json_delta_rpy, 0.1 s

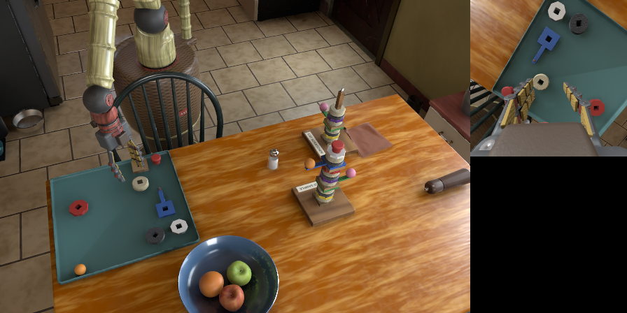R 483 -389 121, 16 7 -98, 30 -95 -2, 69. Base. Camera 1381 -679 1130, -53 43 -73, 63 78 1

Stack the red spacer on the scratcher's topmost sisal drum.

{"arm": {"position": {"x": -5.6, "y": -23.1, "z": -3.7}}}
